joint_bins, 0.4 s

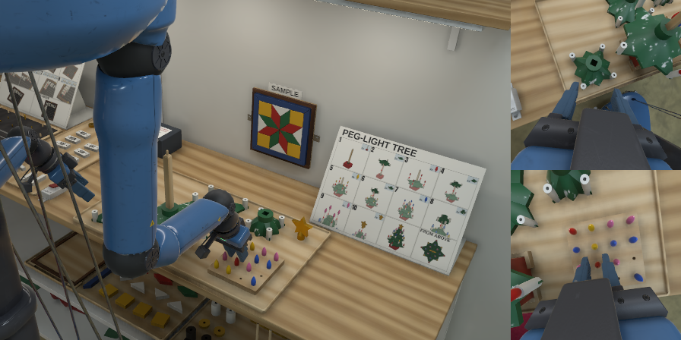R joints 5 -13 94 -2 -57 6, 428 -255 56, 40 -7 -91, -18 -98 0, 25. L joints 16 -19 110 31 -71 -61, 408 196 140, 45 -38 -81, -64 -77 0, 62. Torso joints 845. Base. Camera -604 -678 989, 80 30 -52, 37 -93 4

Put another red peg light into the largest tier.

128 131 115 128 138 129 67 128 128 128 128 128 128 169 128 128 128 128
